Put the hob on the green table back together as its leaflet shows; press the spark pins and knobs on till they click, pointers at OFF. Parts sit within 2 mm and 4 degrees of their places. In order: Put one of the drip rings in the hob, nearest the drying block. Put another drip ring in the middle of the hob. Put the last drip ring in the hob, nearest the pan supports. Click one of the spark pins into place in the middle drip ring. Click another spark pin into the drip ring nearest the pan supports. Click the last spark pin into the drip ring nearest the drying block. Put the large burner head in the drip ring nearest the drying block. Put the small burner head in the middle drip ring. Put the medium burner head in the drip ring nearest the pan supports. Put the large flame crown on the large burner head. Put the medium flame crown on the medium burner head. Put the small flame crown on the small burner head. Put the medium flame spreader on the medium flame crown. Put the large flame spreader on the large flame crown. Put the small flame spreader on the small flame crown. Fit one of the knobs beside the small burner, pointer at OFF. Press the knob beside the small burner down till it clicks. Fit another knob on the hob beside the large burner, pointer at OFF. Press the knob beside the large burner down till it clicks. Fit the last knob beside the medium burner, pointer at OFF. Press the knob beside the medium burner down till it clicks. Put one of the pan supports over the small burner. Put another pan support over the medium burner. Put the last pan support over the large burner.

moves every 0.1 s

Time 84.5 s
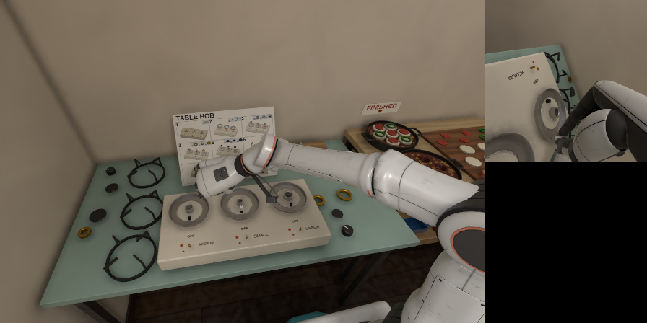C543 R471654379477585547407495464000t522555677i523579678m509564589r486561579l469559572e578564290

R460501474500495502500
R469504474500496502500
R479505476500497502500
R490509483
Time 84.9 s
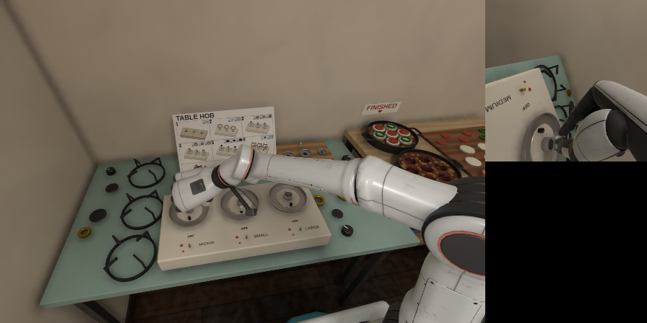C543 R457656368473585545409494459000t522555677i523579678m509564589r486561579l469559572e574565290

R496511491500498501500
R500508496
R501502499
hold
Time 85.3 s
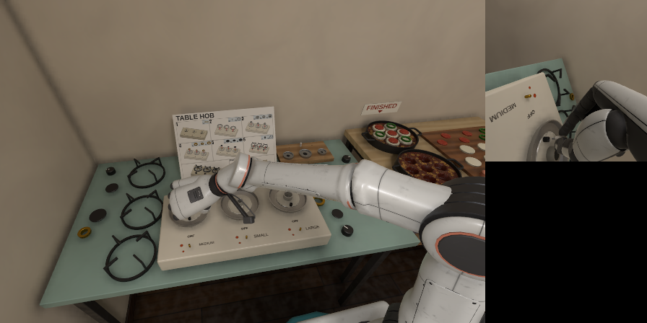C543 R456659365472585545410493457000t522555677i523579678m509564589r486561579l469559572e573565291

hold
hold
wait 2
R502499500
hold
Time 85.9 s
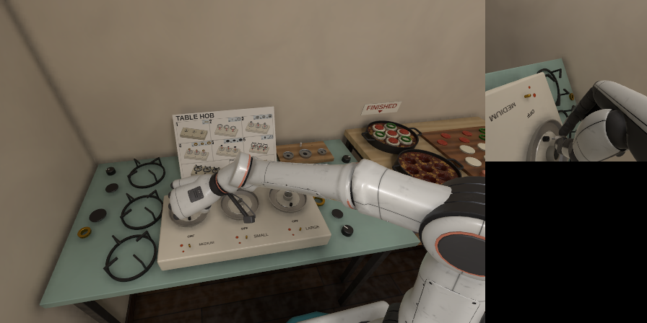C543 R456659365472585545410493457000t522555677i523579678m509564589r486561579l469559572e573565291

hold
hold
R501501500499500500500
R502503500
R502504500
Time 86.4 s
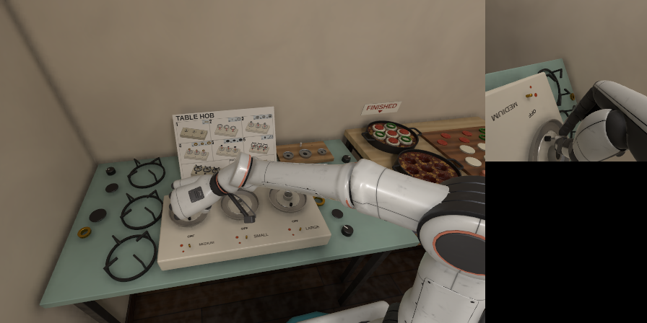C543 R456660365472585544410493457000t522555677i523579678m509564589r486561579l469559572e573565291

R501503499
R501503499
R501503499
R501502500t504512496
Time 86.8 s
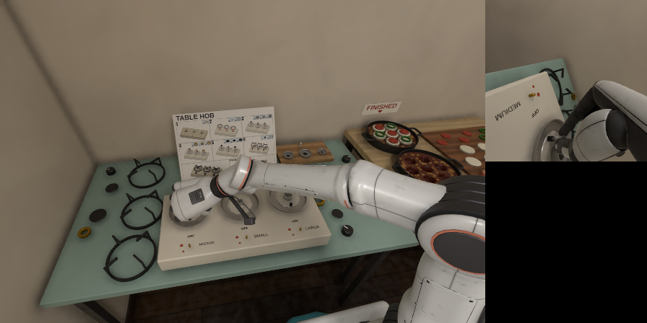C543 R456662365472585544410493457000t522555677i523579678m509564589r486561579l469559572e572565291

hold
hold
hold
R501500499t503521493i503480492m500499501r500500501l501500501
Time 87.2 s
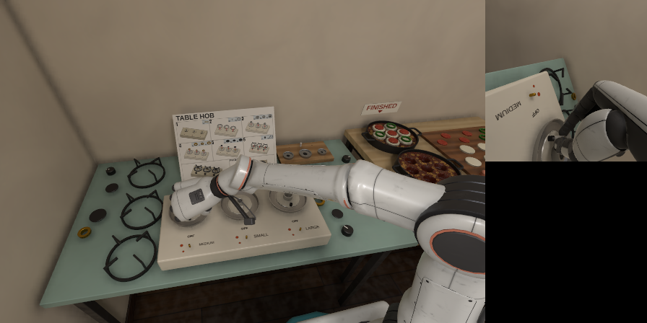C543 R456662365472585544410493457000t523555676i523579678m509564589r486561579l469559572e572565292

R501501499t504532487i506469486
R501502499t504534486i506467485
R501502500m500500499r500501499
R501503500t503527489i505473488l500500499
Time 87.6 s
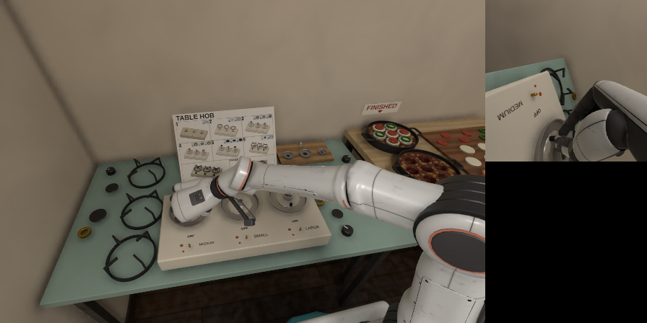C543 R456663365472585544410492457000t523556676i524579678m509564590r486561580l469559573e572565292

R501504500t502519493i503480492m500501497r499501497l500501498
R501506499t502516495i501482493m500501498r499501498
R501508499t503519493i501479491
R501508500t505523491i504476490m500500501l501499501
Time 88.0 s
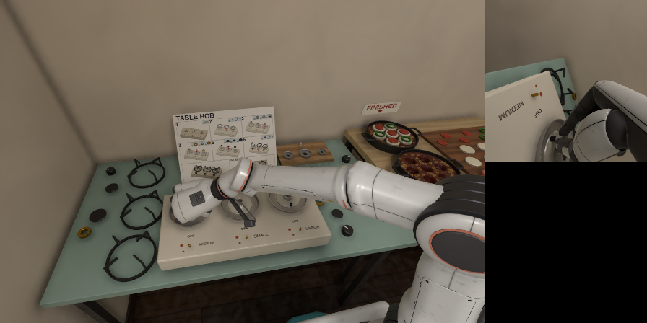C543 R456664365471585544410492457000t521555676i523579678m509565588r485562578l468560571e572565292

R501508500499500499500t505527489i505473488r500500501
Rt506531488i506470487
R501507500t506533486i505467484
R501504500
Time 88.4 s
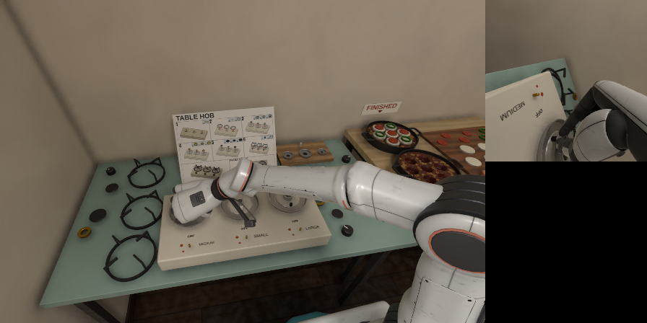C543 R456664365472585544410492457000t521556676i523578678m509564588r486561579l469559572e572565292

R500501501
R500499501
R501498501
R501497501
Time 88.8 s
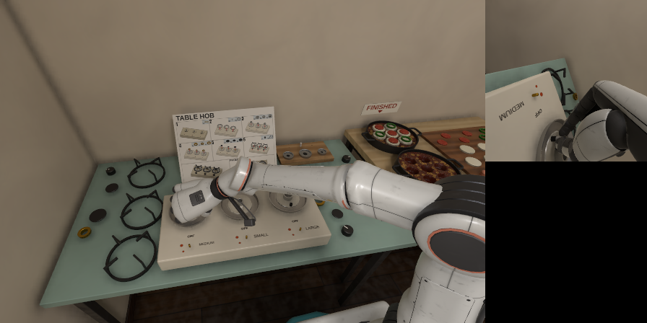C543 R456664365472586544410493457000t522556676i523578678m509564588r486561579l469559572e572565292

hold
R501498500
hold
Rt505525490i505475489
R501497500t501509497i501491497
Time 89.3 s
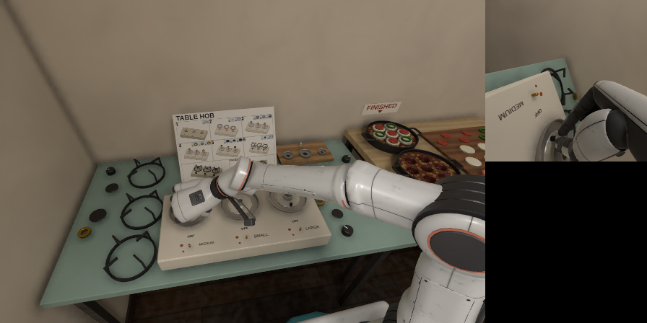C543 R456663365472586544410493457000t523556676i526579678m509565589r486561579l469559572e572565292

Rt500499500i499500500
R501498499t499499500i497501500
Rt499498500i499501500
Ri499502499
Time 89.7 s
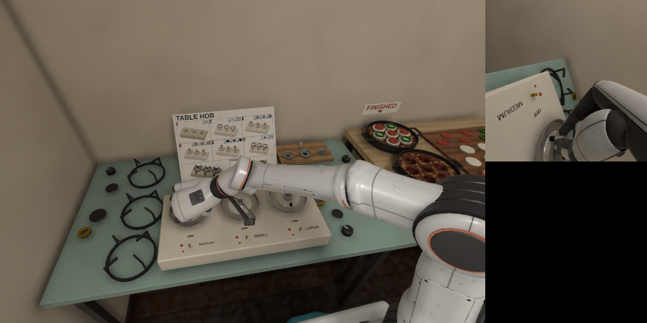C543 R456663365472586544410493457000t522553677i523581678m509565589r486561579l469559572e572565292

Rt499494500i499505499m500499502r500499502l500499502
Ri499506500m500498509
Ri499504500m500499506r500497508l501497507
Ri500501500m499499509r500498505l501499504
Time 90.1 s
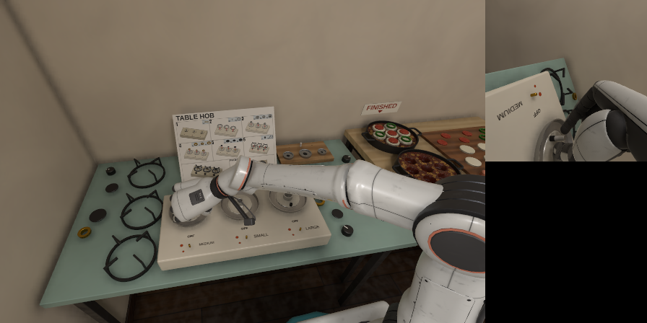C543 R456663365472586544410493457006t521547677i522587678m510563596r486558585l469557577e572565292

Ri500499500m499499508r500496506l501498507
R501498500m499500507r500498505l501499506
R501493500m500500503l501498504
R501486500m500500502r500500503l501500502
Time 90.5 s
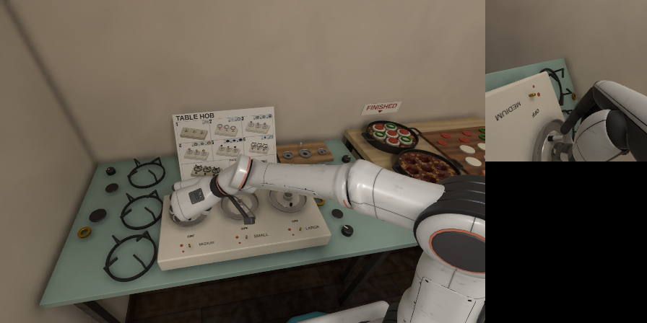C543 R456661365472586544410493457006t521547677i522586678m509562604r486556591l469555584e572565292

R500481501498500498500m500500502r500501502
R499480503494500496500r500501502
R499484509490499494500
R498489515488499492500
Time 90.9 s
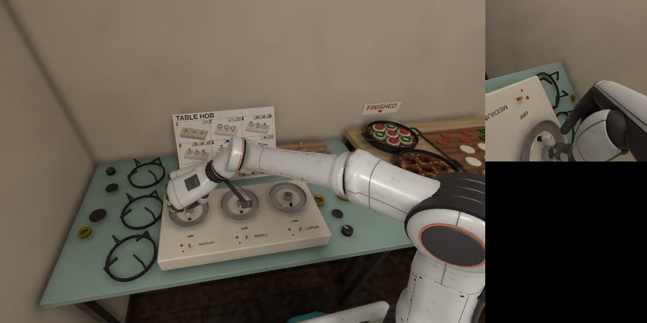C543 R456654367478591534410494457006t521547677i522586678m509562605r486557593l470555584e570566294

R497493519486500491500
R496495520486500491500
R497497520486500491500
R497498518487500491500
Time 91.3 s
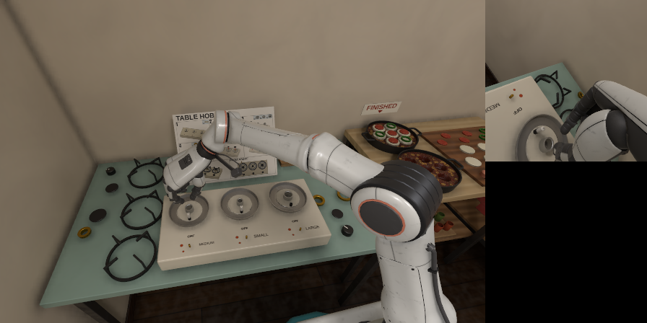C543 R454653375491599514410498457006t521547677i522586678m509562605r486557593l470555584e559573308

R498499516489500493500
R498499514491500495500
R498499511494500496500
R499499508496500497500
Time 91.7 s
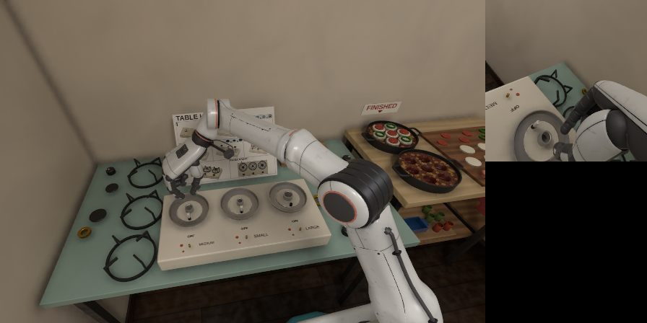C543 R454653380499600502410500457006t521547677i522586678m509562605r486557593l470556584e551583320

hold
R501499500499500500500
R501498499500500500500
hold
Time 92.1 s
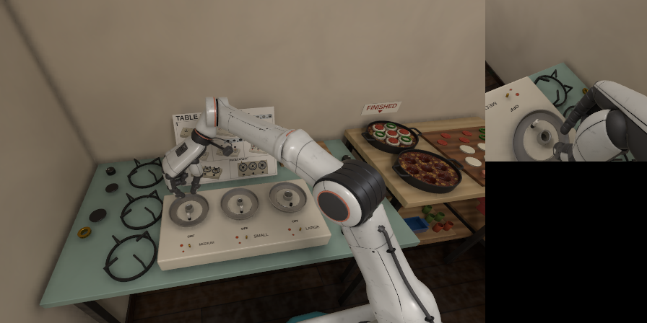C543 R454653381500600500410500457006t521547677i522586678m509562605r486557593l470556584e550585322

R501497499t500499500i500501500
R501491499
R502484500
R508478501
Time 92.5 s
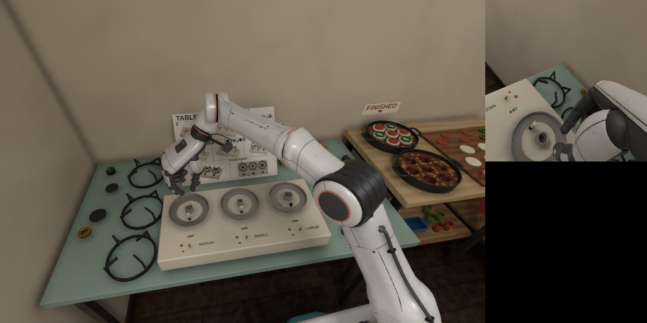C543 R454649381500600500410500457007t521546677i522587678m509562606r486557593l470556584e550584322

R517476503501501501500
R532480508502503501500
R545489514503504501500
R551495520504504502500
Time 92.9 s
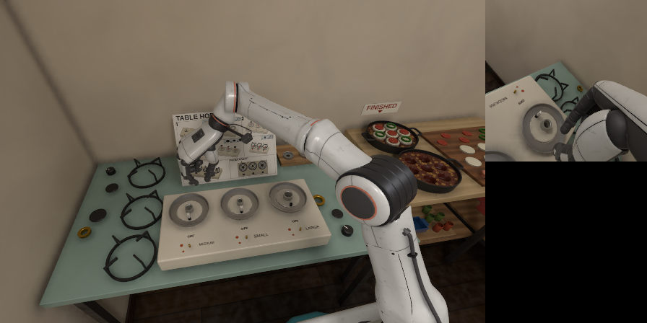C543 R469642386498600504408500461007t521546677i522587678m509562606r486557593l470556584e558578318

R551498522504504502500
R550499523504504501500
R549500525505504500500
R548500527505505500500
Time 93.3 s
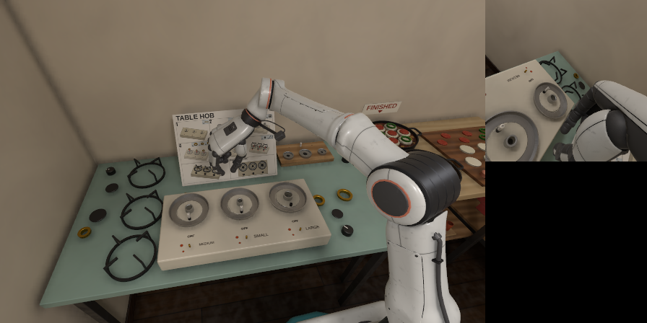C543 R490642397496599511406500467007t521546677i522587678m509562606r486557593l470556584e569573314

R548501529505505501500
R547501530505505501500
R546502530505505500500
R544502531506505500500
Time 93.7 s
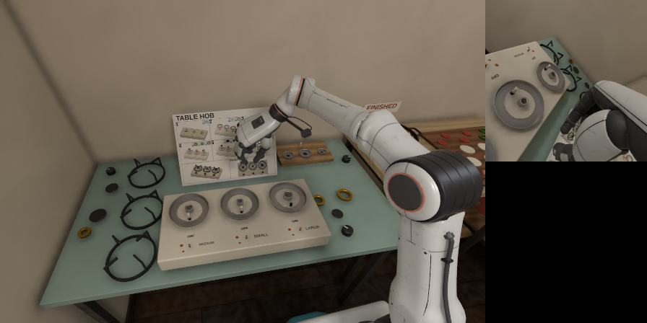C543 R510643411494598519403499475007t521546677i522587678m509562606r486557593l470556584e576571314

R543502532506506501500
R543502533506506501500
R543503534507505500500
R541504535506505500500
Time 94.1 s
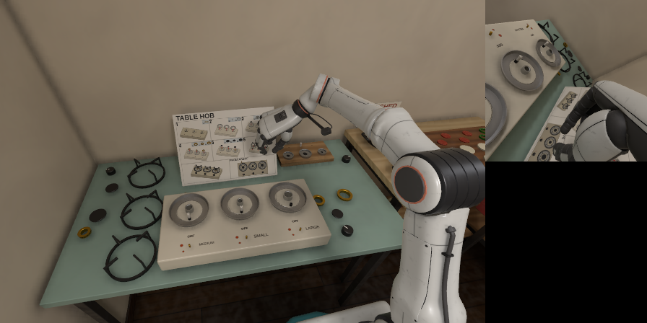C543 R528644427494596528402499483007t521546677i522587678m509562606r486557593l470556584e581572317

R539505536506506500500
R539505537507506500500
R538505537507506500500
R537506538507505500500
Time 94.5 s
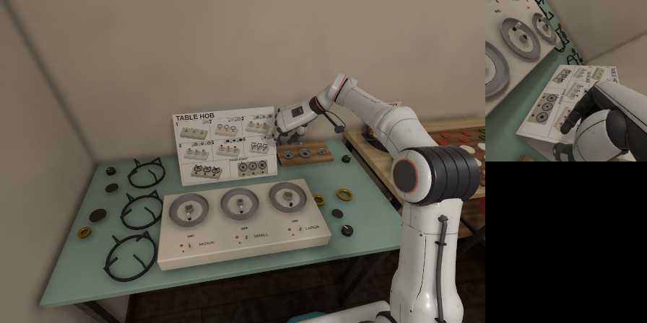C543 R545647444496593536400500491007t521546677i522587678m509562606r486557593l470556584e585576324

R536508539506505500500
R534510539506505500500
R533511541507505500500
R531513541507505500500
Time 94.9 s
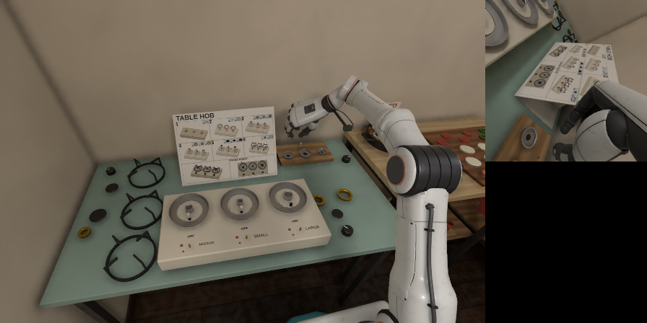C543 R560651462499590544400500498007t521546677i522587678m509562606r486557593l470556584e590584335

R529516540506505500500
R526521538506505499500
R522526536506504499500
R516528527505503500500
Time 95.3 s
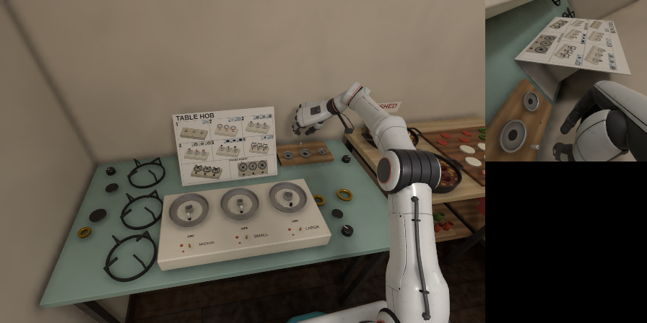C543 R571662479502587549400500505007t521546677i522587678m509562606r486557593l470556584e594596346

R509528518504503500500
R504523509504502499500
R500517503503501499500
R499509500502501500500
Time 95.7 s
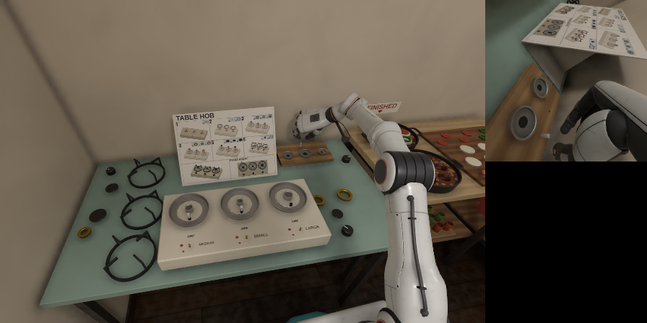C543 R573671483504585552400500507007t521546677i522587678m509562606r486557593l470556584e595600349

hold
hold
hold
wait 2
R499499498
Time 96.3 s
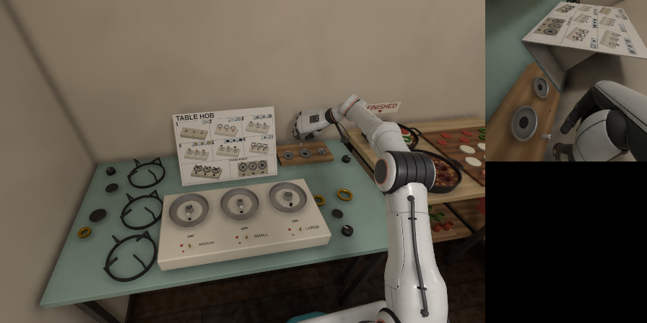C543 R573671483504585553400500508007t521546677i522587678m509562606r486557593l470556584e595599349

hold
R499499499
hold
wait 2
R500504499
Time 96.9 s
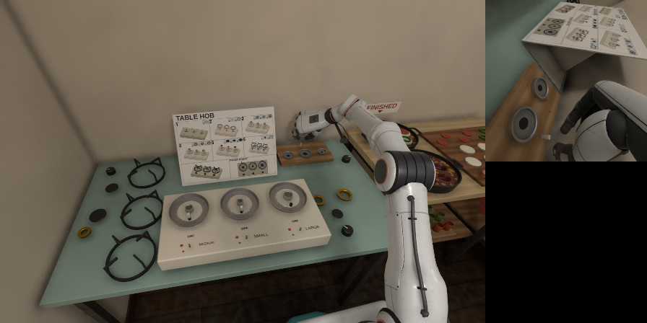C543 R573671483504585553400500508007t521546677i522587678m509562606r486557593l470556584e595599349

R500509499
R500514499
R500516499
R500514499
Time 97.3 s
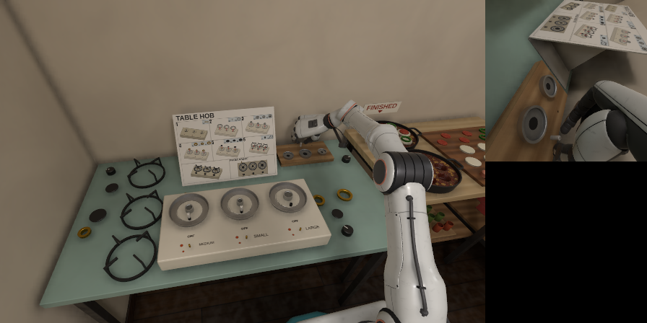C543 R573678482504585552400500508007t521546677i522587678m509562606r486557593l470556584e595600349

R500509499
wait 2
R500499499
hold
Rt500503500i500498500
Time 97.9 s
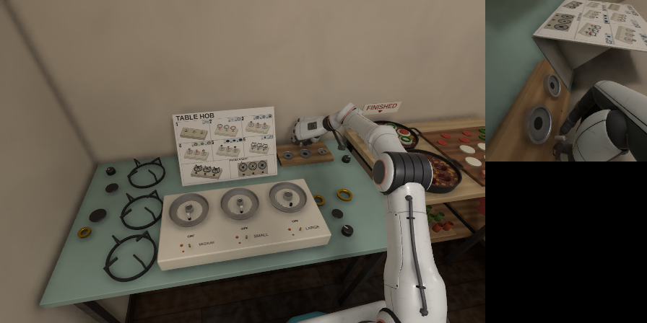C543 R573680482504585553400500508007t521546677i522587678m509562606r486557593l470556584e595601350

Rt500505500i500496500
R500499499t500505500i500496500
Rt500505500i500495500
Rt500504500i500496500
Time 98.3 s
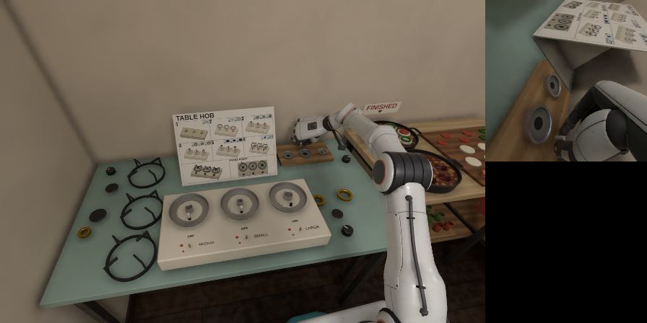C543 R573680482504585553400500508000t521552677i523582678m509562606r486557593l470556584e595601350

Rt500504500i501495500
Rt500502499i500498499
Rt501506498i501494498m500500498r500501499l500500499
R500500499t501511496i502490496m500499495r500500496l501500496
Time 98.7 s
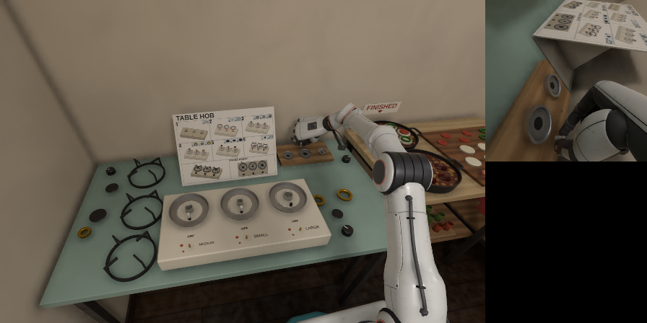C543 R573680482504585553400500508000t521553677i523580678m509562605r486557593l470556584e595601350

Rt501512496i502488496r500500496l501501496
Rm500500495r500500496l501501496
R500498499m500500495r500500496l501501496
R501493499r500501496
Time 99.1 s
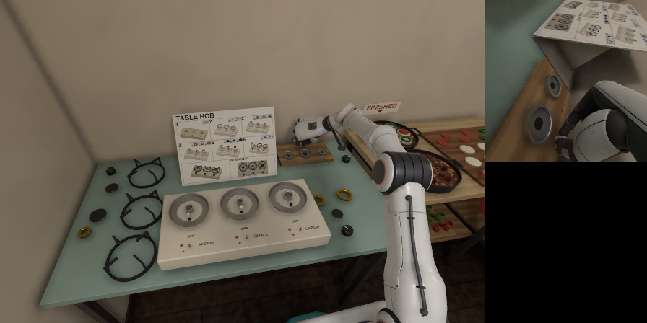C543 R572680482504585553400500508000t521555676i523579678m509562598r486557587l470557579e595601350

R501485499m500500496r500501496l500501497
R500475499m500500496r500501496l500501497
R500468499
R499461498499502500500m500500496r499501497l500501497
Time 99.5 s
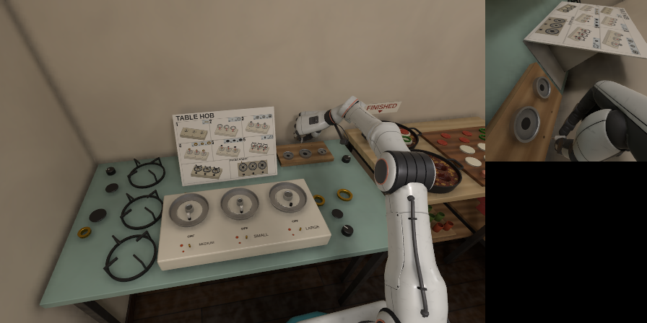C543 R573671482504585553400500508000t521555676i523579678m509562594r486558582l470558575e595599348

R498459495499506500500
R494465485500511500500m500501497r499502498l500501498
R491477474500516500500
R489486469501519500500m500502498r500502499
